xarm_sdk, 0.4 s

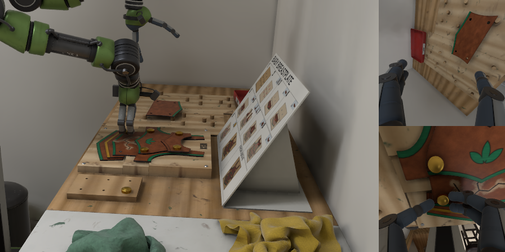R 370 -63 7, -1 0 -100, -9 -100 1, 24, tips 0 -22 130, 12 20 131, -12 20 130. L 442 269 196, 58 8 -81, -80 -11 -59, 126, tips 0 75 145, 12 -74 147, -12 -74 147. Base. Camera 465 -1261 453, 6 94 -33, 100 -5 4
right.set_servo_cartesian([370.2, -62.5, 6.6, 179.7, 0.8, -5.2])
right.set_gripper_position(164)
right.move_thumb(0.0, -21.6, 129.6)
right.move_index(11.5, 19.6, 130.5)
right.move_middle(-11.5, 20.1, 130.5)
left.set_servo_cartesian([441.8, 269.1, 196.2, -143.9, 0.2, -82.2])
left.set_gripper_position(850)
left.move_thumb(0.0, 75.2, 145.4)
left.move_index(11.5, -74.1, 146.5)
left.move_middle(-11.5, -74.1, 146.5)
base.move(0.0, 0.0, 0.0)

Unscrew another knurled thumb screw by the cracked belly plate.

right.set_servo_cartesian([370.8, -62.6, 2.5, 180.2, 0.1, -43.0])
right.set_gripper_position(168)
right.move_thumb(0.0, -21.6, 129.7)
right.move_index(11.5, 19.8, 130.6)
right.move_middle(-11.5, 20.4, 130.6)
left.set_servo_cartesian([441.8, 269.1, 196.1, -143.9, 0.2, -82.2])
